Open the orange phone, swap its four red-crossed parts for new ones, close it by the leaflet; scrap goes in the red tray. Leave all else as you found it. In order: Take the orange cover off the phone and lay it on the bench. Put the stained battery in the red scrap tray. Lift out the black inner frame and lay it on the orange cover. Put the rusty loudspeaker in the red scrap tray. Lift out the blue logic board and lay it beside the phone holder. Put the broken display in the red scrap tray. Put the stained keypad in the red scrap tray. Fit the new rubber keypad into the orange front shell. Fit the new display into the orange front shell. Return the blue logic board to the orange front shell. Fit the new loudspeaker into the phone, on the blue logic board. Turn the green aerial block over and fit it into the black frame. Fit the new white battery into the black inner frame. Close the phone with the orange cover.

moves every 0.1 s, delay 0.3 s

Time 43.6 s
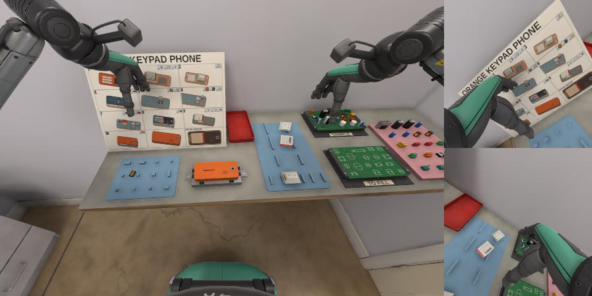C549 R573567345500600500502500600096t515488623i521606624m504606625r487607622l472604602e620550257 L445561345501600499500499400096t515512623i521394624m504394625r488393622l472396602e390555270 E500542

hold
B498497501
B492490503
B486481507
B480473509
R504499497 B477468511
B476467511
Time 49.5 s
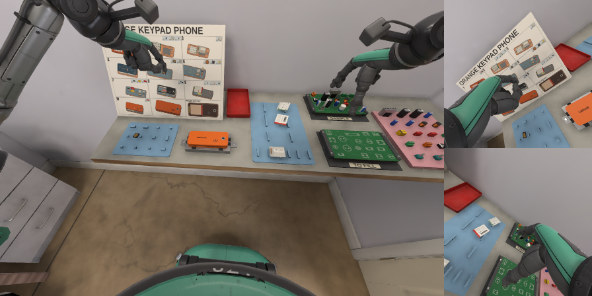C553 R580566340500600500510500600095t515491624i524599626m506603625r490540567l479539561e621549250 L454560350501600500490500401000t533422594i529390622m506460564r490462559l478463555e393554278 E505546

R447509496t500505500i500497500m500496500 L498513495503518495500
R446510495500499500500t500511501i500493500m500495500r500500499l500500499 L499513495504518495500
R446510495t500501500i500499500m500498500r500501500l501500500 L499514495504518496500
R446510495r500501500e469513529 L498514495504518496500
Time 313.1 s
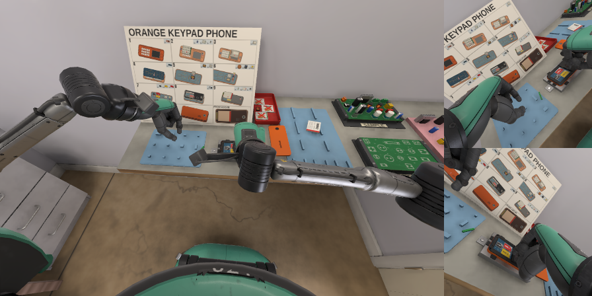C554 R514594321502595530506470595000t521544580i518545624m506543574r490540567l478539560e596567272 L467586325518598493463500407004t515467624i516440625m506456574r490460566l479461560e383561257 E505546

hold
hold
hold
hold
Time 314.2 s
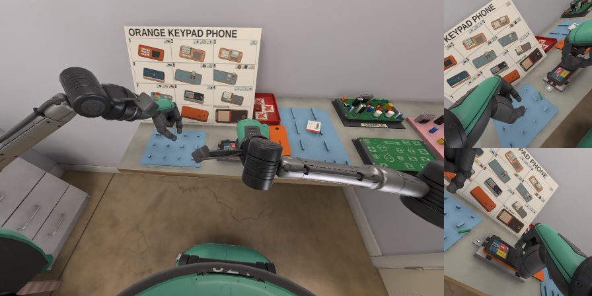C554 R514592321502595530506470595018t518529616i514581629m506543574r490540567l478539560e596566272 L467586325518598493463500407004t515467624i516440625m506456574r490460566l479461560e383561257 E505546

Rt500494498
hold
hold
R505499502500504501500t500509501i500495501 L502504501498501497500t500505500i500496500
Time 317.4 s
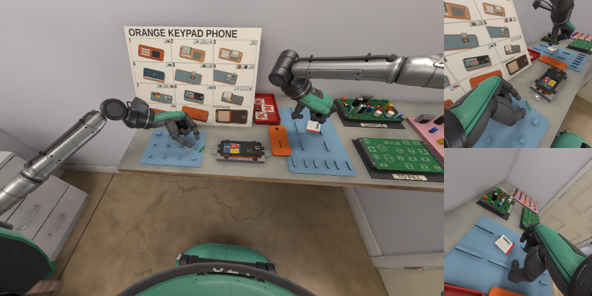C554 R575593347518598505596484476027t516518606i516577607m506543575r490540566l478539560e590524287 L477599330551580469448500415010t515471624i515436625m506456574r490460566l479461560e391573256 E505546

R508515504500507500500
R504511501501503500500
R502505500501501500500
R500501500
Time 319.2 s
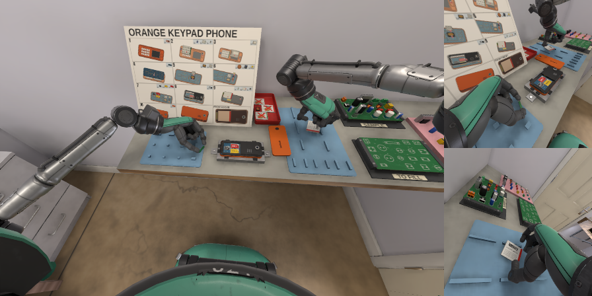C554 R581601350517598503590485458027t516518606i516577607m506543575r490540566l478539560e587530289 L482603327552579467447500415010t515471624i515436625m506456574r490460566l479461560e393576256 E505546

L500500499
L500501499
L500501500
L500502500
hold
L500501500
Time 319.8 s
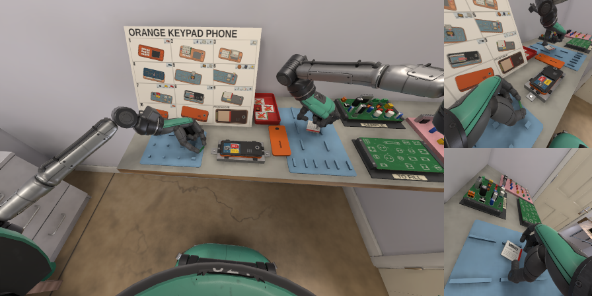C554 R581601350517598503590485458027t516518606i516577607m506543575r490540566l478539560e587530289 L482604327552579467447500415010t515471624i515436625m506456574r490460566l479461560e393576256 E505546

L500501500t500496500i501504500
hold
Lt499501500i500504500
L500501500i500505500
Li500505500
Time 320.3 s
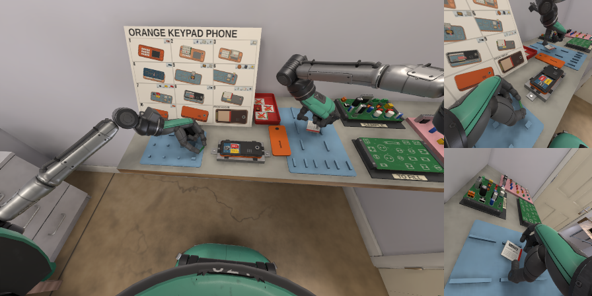C554 R581601350517598503590485458027t516518606i516577607m506543575r490540566l478539560e587530289 L482604327552579467447500415009t515471624i516437625m506456574r490460566l479461560e393576256 E505546

Li501506500
Li501506500
L500502499i501507499
Lt500499500i500506499
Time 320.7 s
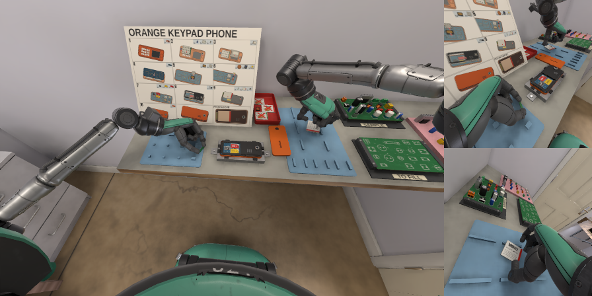C554 R581601350517598503590485458027t516518606i516577607m506543575r490540566l478539560e587530289 L482604328552579468447500415009t515472624i516441626m506456574r490460566l479461560e393576256 E505546

Lt500494499i500506498m500500499r500500499l500500499
L500501499t501492499i501508497m500500497r500500497l500500497
Ll501500497
Lm500500497r500500497
Lm500500497r500500497l501499498
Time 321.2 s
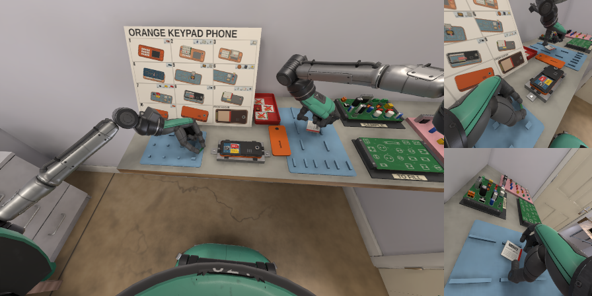C554 R581601350517598503590485458027t516518606i516577607m506543575r490540566l478539560e587530289 L482604328552579468447500415005t515471624i516445626m506456574r490460565l479461559e393576256 E505546

Lm500500497l500500498
hold
Lm500500497r500499498l500499498
L500502499
hold
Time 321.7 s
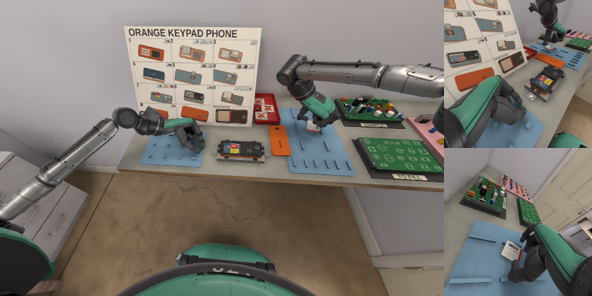C554 R581601350517598503590485458027t516518606i516577607m506543575r490540566l478539560e587530289 L482604328552579468447500415005t516470624i516445626m506456567r490460560l479460554e393576256 E505546

Lm500500499r499499499l500499499
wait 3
Lt499496499i501506498
Li501505498l500501501
L500501499m500500501
L500500499t499497499r500500501
L500498499
L500496499m500500501
L500495500i500504499l501500501
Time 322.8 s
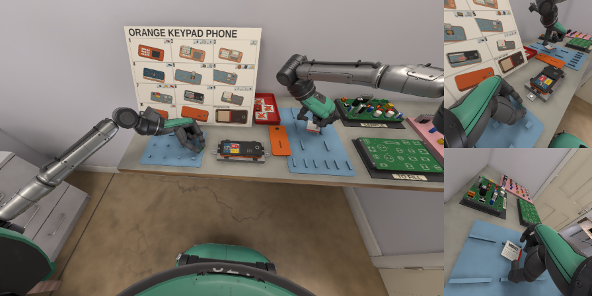C554 R581601350517598503590485458027t516518606i516577607m506543575r490540566l478539560e587530289 L482604328552579467447500415005t516470624i516445626m506456566r490459559l478460554e393576256 E505546

L500496500r500500501
hold
hold
hold
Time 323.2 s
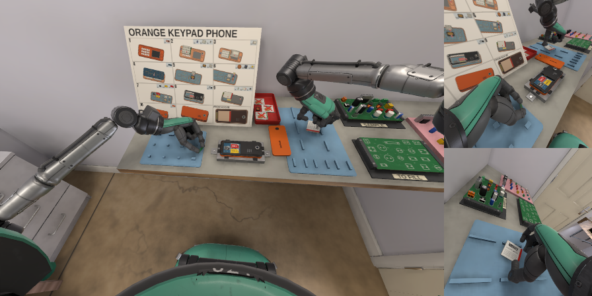C554 R581601350517598503590485458027t516518606i516577607m506543575r490540566l478539560e587530289 L482603327552579467447500415005t515471624i516446625m506456567r490459560l478460554e393576256 E505546

L500498499502499504500
L499496498504499507500
L499493498507498510500
L499492497508497513500
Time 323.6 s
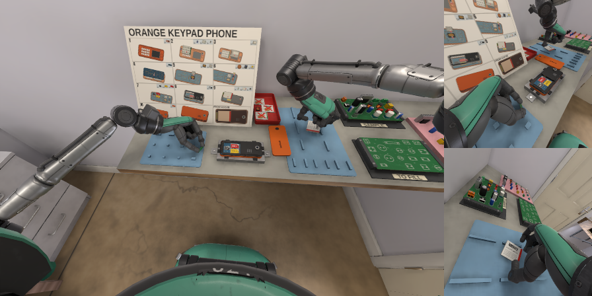C554 R581601350517598503590485458027t516518606i516577607m506543575r490540566l478539560e587530289 L482602327550581469447500415005t515471624i516446625m506456568r490459560l478460555e393576256 E505546

L499494497508497515500
L499496497508497515500
L499497497509496516500
L498498497509496516500
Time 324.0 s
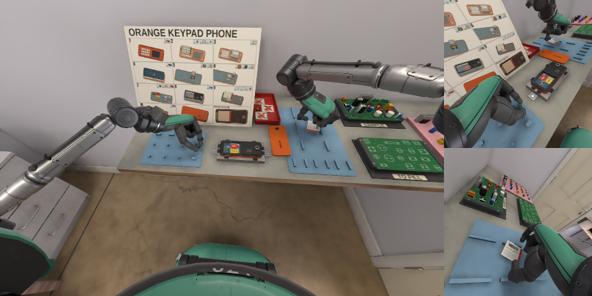C554 R581601350517598503590485458027t516518606i516577607m506543575r490540566l478539560e587530289 L481600327535591479450500413005t515471624i516446625m506456568r490459560l478460555e391572258 E505546

L498499497508497516500
L499499497508497516500
L499500497507496516500
L499500497507496516500
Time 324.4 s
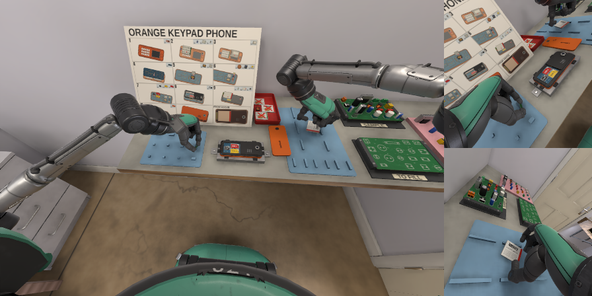C554 R581601350517598503590485458027t516518606i516577607m506543575r490540566l478539560e587530289 L479600326511599494456500410005t515471624i516446625m506456568r490459560l478460555e392572262 E505546

L499500498507497516500
L498501498507497516500
L498502497507496517500
L498502497507496517500
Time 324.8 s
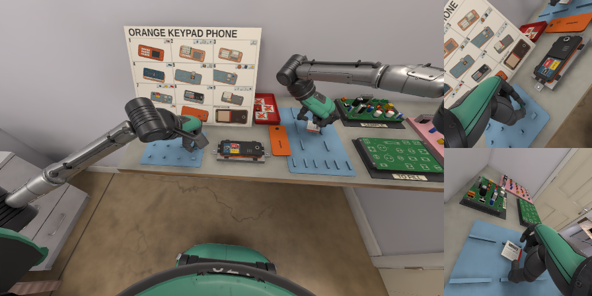C554 R581601350517598503590485458027t516518606i516577607m506543575r490540566l478539560e587530289 L478600325490599504460500408005t515471624i516446626m506456568r490459560l478460555e398574267 E505546

L499503498506497517500
L500504499506497517500
L501504499506496517500
L501504499505496516500
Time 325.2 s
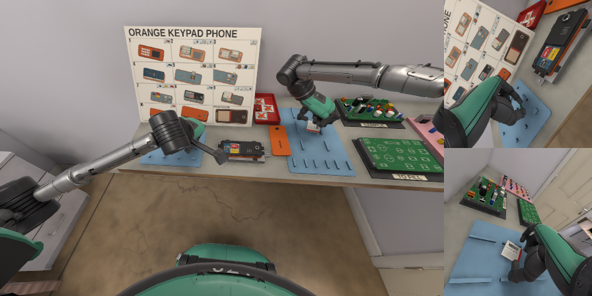C554 R581601350517598503590485458027t516518606i516577607m506543575r490540566l478539560e587530289 L476601325465593513465500406005t515471624i516446625m506456568r490459560l478460555e404576273 E505546

L501504499505497515500
L501504499504498514500
L501503499503498510500
L501502499502498507500e510506501
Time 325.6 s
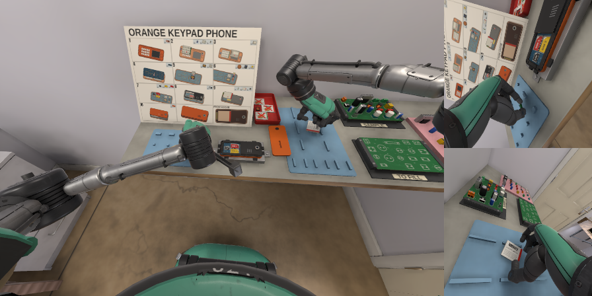C554 R581601350517598503590485458027t516518606i516577607m506543575r490540566l478539560e587530289 L475602325441579519470500405005t515471624i516446626m506456568r490459560l478460555e413578278 E505546

L500501499
hold
hold
hold
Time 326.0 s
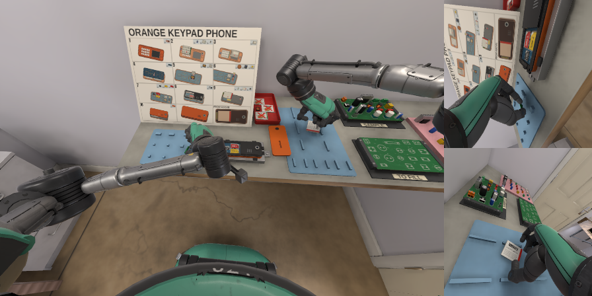C554 R581601350517598503590485458027t516518606i516577607m506543575r490540566l478539560e587530289 L475603324434573519472500404005t515471624i516446626m506456568r490459560l478460555e417580279 E505546

L500501500
L500502501
L500503501
L500504500
L500504500
L500504500
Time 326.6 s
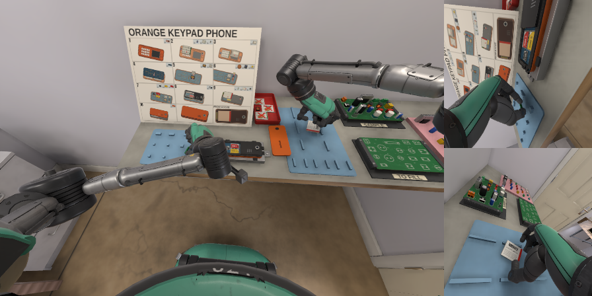C554 R581601350517598503590485458027t516518606i516577607m506543575r490540566l478539560e587530289 L475604325434573519472500404005t515471624i516446626m506456568r490459560l478460555e417580279 E505546

L500500500
hold
hold
hold
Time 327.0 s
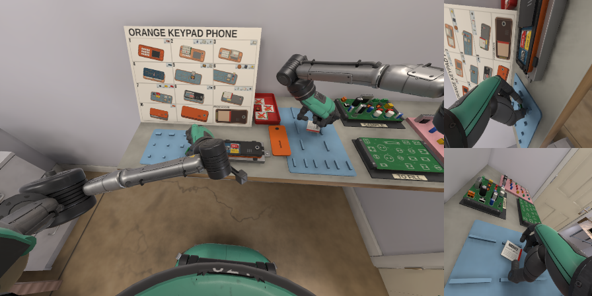C553 R581601350517598503590485458027t516518606i516577607m506543575r490540566l478539560e587530289 L475605325435573520472500404005t515471624i516446625m506456568r490459560l478460555e417580279 E505546

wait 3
Lt500497499i500500499m500500502r500500501l500501501
Lt500499500i499494500r500501503l501501503
Lt500501500i499489500m500499504r500501505l501502503
Li499489500m500500502l501501503
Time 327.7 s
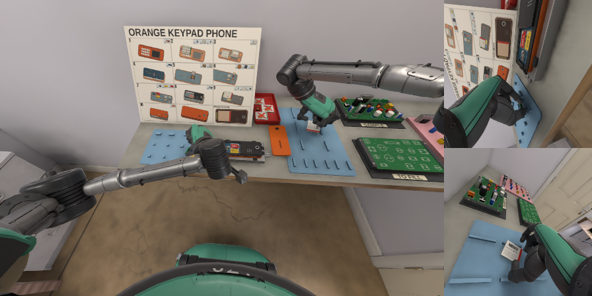C554 R581601350517598503590485458027t516518606i516577607m506543575r490540566l478539560e587530289 L475605325435573519472500404005t515471624i516446625m506456568r490459561l478460555e417580279 E505546

Li499490500m500500502l500500502
Li499493500m500500502r500500501
hold
L500499500m500500502
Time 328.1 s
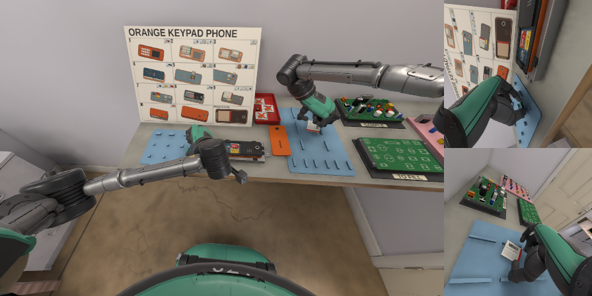C554 R581601350517598503590485458027t516518606i516577607m506543575r490540566l478539560e587530289 L475605325435573519472500404011t515472624i515436625m506455571r490460565l479462559e417580278 E505546

L500497499m500501501
L500494499i500500501
L499494500500501498500i500502500
L499496499499501495500i500503500
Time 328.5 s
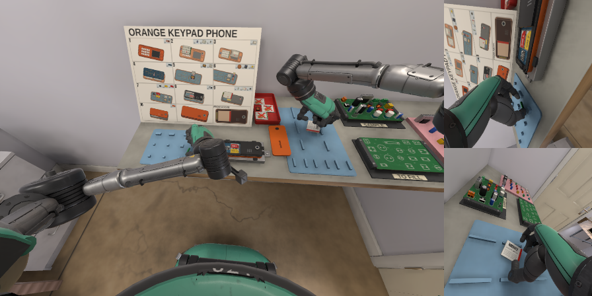C554 R581601350517598503590485458027t516518606i516577607m506543575r490540566l478539560e587530289 L475604325435573519472500404014t515472624i515431625m506456574r490460566l479461559e417580278 E505546

L497496498497500492500
L496494498497500488500i500502500
L495493499496500485500
L494494499495500484500
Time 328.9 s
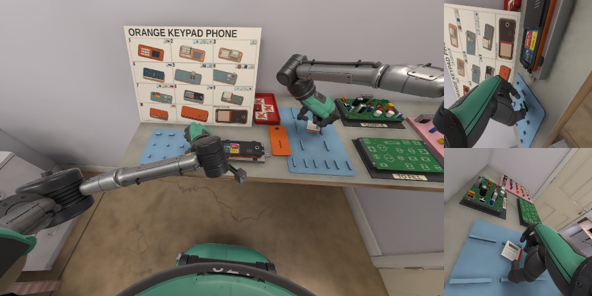C554 R581601350517598503590485458027t516518606i516577607m506543575r490540566l478539560e587530289 L475603324438576519471500404013t515472624i515433625m507456574r490460566l479461559e415580277 E505546

L494495500495500483500
L494495500495500483500
L494496501495500482500
L494497502495500482500e477492483
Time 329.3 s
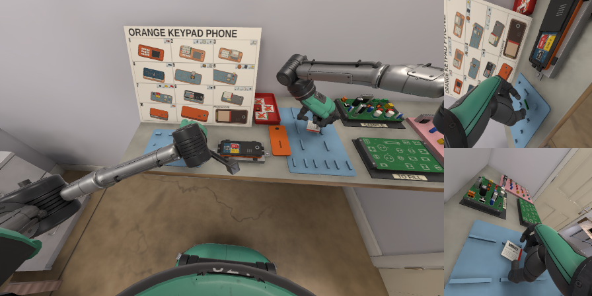C554 R581601350517598503590485458027t516518606i516577607m506543575r490540566l478539560e587530289 L474601324457589513471500404012t515472624i515434625m507456574r490460566l479461559e407579272 E505546

L493497502495500483500
L493497502495501483500t500499500i500501500
L494498501495501482500t501496499i501504499m500500499r500500499l500500499
L494498501495500482500t500499500i500501500m500500501r500500501l501500500
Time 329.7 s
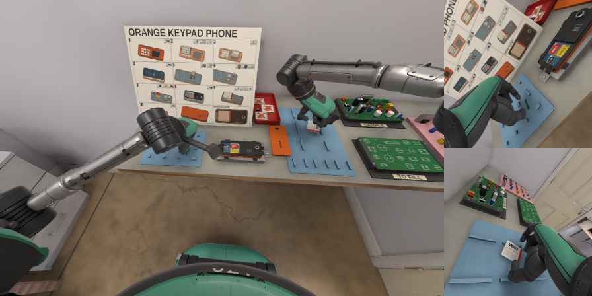C554 R581601350517598503590485458027t516518606i516577607m506543575r490540566l478539560e587530289 L472599324482598505471500404012t515472624i515434625m507456574r490460566l479461559e398576264 E505546

L493499502495500483500t500497499i500503499m499500500r500500499
L493500502495500483500t500498500m500500498r500499498l500499498
L493501502495500482500t500501501i500499501m500500501r500500501l500500501
L493502502495500482500t500499500i500501500m501500500r500500501l500499500
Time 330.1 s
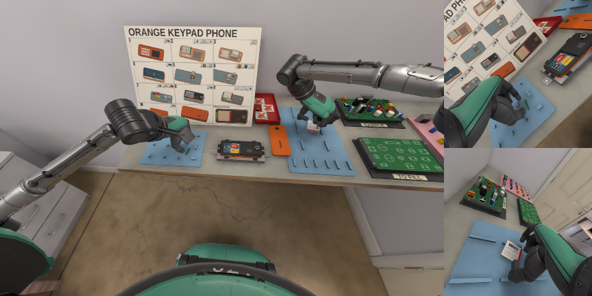C554 R581601350517598503590485458027t516518606i516577607m506543575r490540566l478539560e587530289 L470599324511599497471500404009t515470624i515436625m506457574r490460566l479461559e389572255 E505546

L493502502495500483500t500502501i500498501m500500502l500500501
L493502502495500483500
L494501502495500484500
L495501501496500486500t500501500
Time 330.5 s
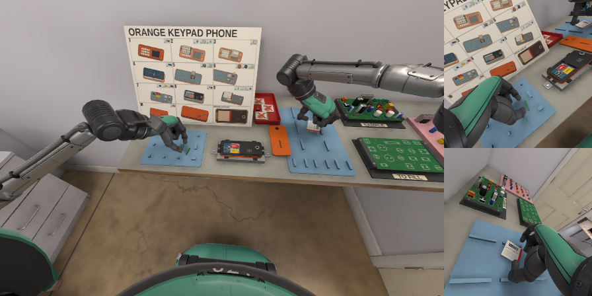C554 R581601350517598503590485458027t516518606i516577607m506543575r490540566l478539560e587530289 L468599325534594490471500404008t515469624i515437625m507457574r490460566l479461559e384568247 E505546

L496501501497500489500
L497501501498500493500
L499501500499500496500
hold
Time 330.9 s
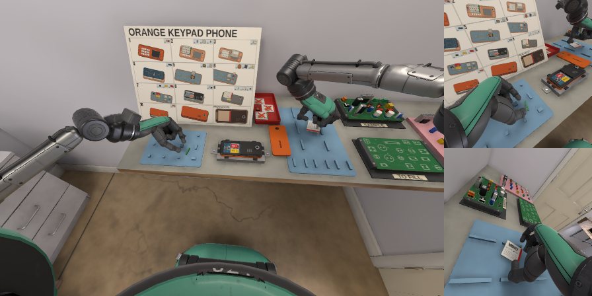C554 R581601350517598503590485458027t516518606i516577607m506543575r490540566l478539560e587530289 L466599326554583484472500404010t515471625i516435626m507457575r490460566l478461559e382567242 E505546

hold
L500499500
hold
hold
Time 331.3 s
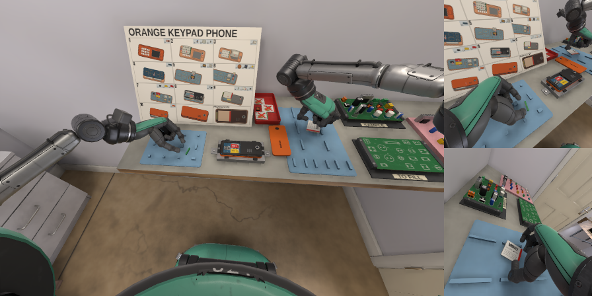C554 R581601350517598503590485458027t516518606i516577607m506543575r490540566l478539560e587530289 L466599326558580483472501404010t515471625i516435626m507457575r490460566l478461559e382567241 E505546

hold
L507503499499505500500
L514506498499508500500
L512508499500506500500
L506509500500503500500
hold
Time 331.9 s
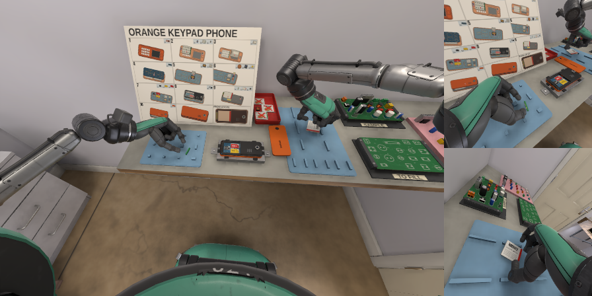C554 R581600350517598503590485458027t516518606i516577607m506543575r490540566l478539560e587530289 L468600325557580480467500406010t515471625i516435626m507457575r490460566l478461559e384569244 E505546

L500502499
hold
hold
hold
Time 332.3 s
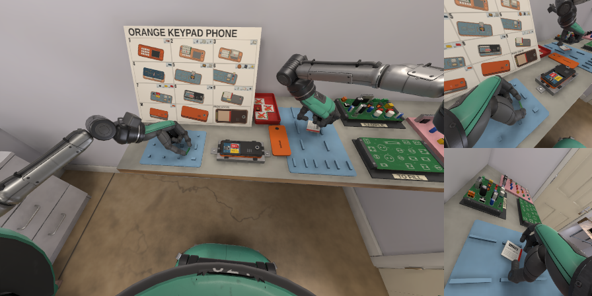C554 R581601350517598503590485458027t516518606i516577607m506543575r490540566l478539560e587530289 L471603325556580477463500407010t515471625i516435626m507457575r490460566l478461559e385571245 E505546

hold
L500501500
hold
L500501500
L500501500
L500502500t500496500i500504500
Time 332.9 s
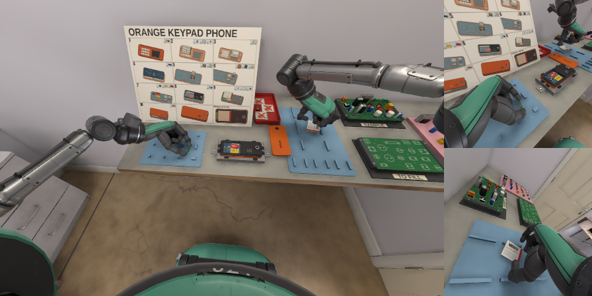C554 R581601350517598503590485458027t516518606i516577607m506543575r490540566l478539560e587530289 L471604325556580477463500407010t515471625i516435626m507457575r490460566l478461559e385571245 E505546

Lt500494500i500506500
Lt500499500i500502500
Lt501493498i501507498m500500499r500500499
Lt500490497i501509497m500500497r500500497l501500497
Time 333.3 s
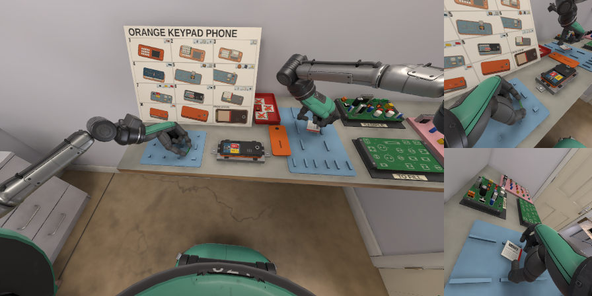C554 R581601350517598503590485458027t516518606i516577607m506543575r490540566l478539560e587530289 L471604325556580478463500407008t515470625i515437626m507457575r490460566l478461559e385571245 E505546

hold
Lm500500497r500500497
L500502499m500500497r500500497l500500498
Lm500500497l500500498
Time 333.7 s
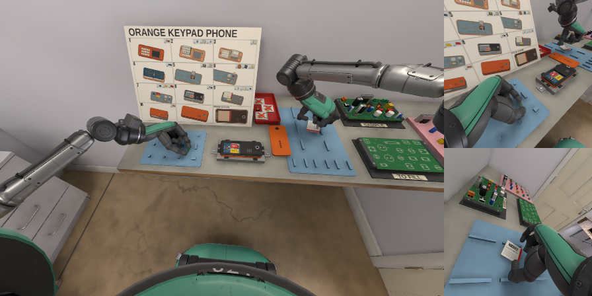C554 R581601350517598503590485458027t516518606i516577607m506543575r490540566l478539560e587530289 L471604325556580478463500407003t516466624i516440625m507456573r490460564l479461558e385571245 E505546

L500501499m500500497r500500497l500500498
hold
Lm500500497r500499498l500499499
hold
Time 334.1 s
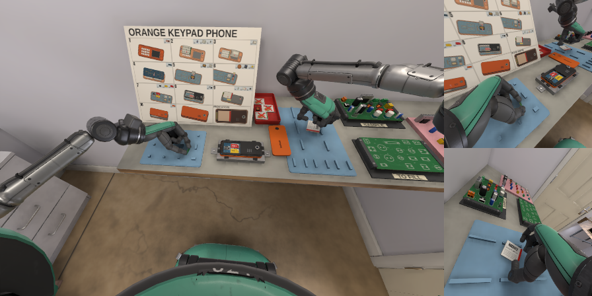C554 R581601350517598503590485458027t516518606i516577607m506543575r490540566l478539560e587530289 L471604325556580478463500407003t516466624i516440625m507456568r490460560l479460554e385571244 E505546

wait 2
Lt500495499i501506499r500499500
Li501505499
Lm500500501
L500499499t500496499r500500501
L501497499
L501496500l500500501
L500495500m500500501
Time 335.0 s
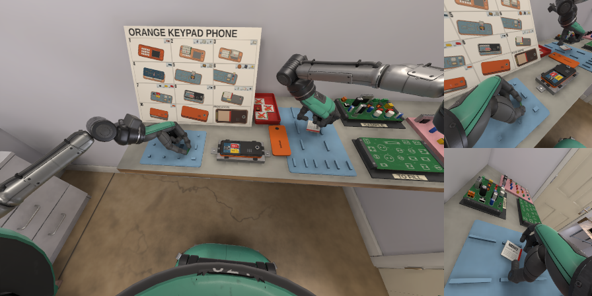C554 R581601350517598503590485458027t516518606i516577607m506543575r490540566l478539560e587530289 L470604325556580478463500407003t516466624i516440626m507456566r490458559l478460554e385571244 E505546

hold
hold
hold
L501499500501500503500
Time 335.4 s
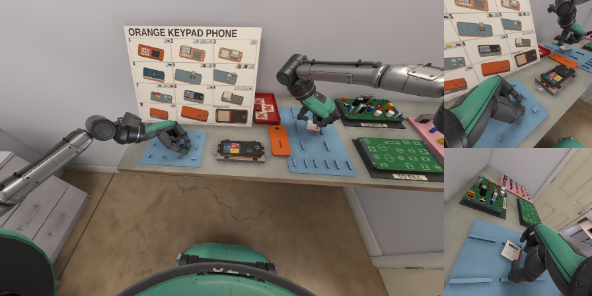C554 R581601350517598503590485458027t516518606i516577607m506543575r490540566l478539560e587530289 L471602325556580478463500407003t516466624i516440626m507456568r490458560l478460554e385571245 E505546

L502497499503500507500
L503495498505499511500
L503495498506498514500
L504496498506498516500
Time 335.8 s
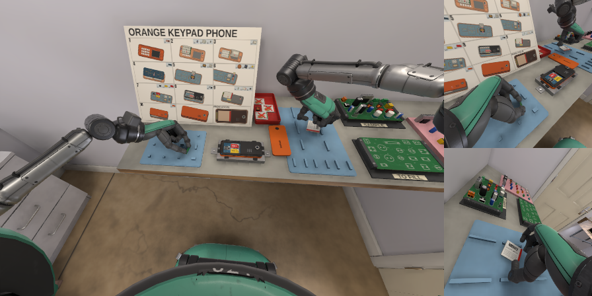C554 R581601350517598503590485458027t516518606i516577607m506543575r490540566l478539560e587530289 L471602325554581478463500407003t516466624i516440626m507456568r490458560l478459554e385570246 E505546

L504497498506498516500
L504498498506498516500
L504499498506498517500
L505499498506497517500
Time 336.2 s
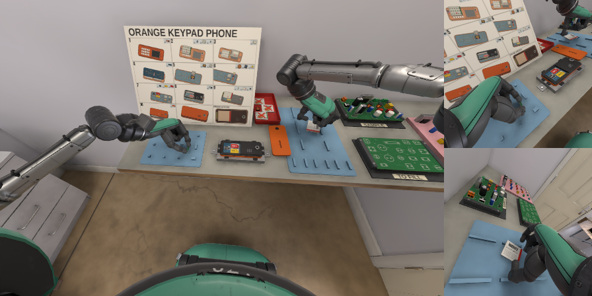C554 R581601350517598503590485458027t516518606i516577607m506543575r490540566l478539560e587530289 L472601324533594488466500406003t516466624i516440626m507456568r490458560l478459554e386570250 E505546

L505499499505497517500
L505499498505498517500
L504500498505498517500
L504501498505498517500
